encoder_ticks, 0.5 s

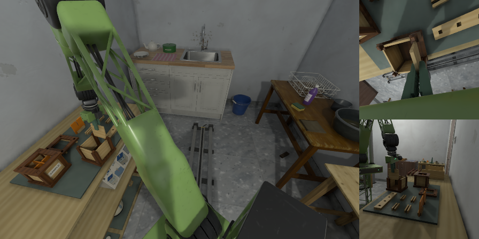R joints 4 34 113 12 37 -37, 759 -18 167, -5 13 -99, 39 -91 -14, 5. Torso joints 636. Base. Camera -3 131 767, 51 -57 -64, -74 -67 0
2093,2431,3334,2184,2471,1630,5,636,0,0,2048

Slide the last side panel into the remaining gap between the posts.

2058,2422,3362,2057,2405,1767,0,636,0,0,2048
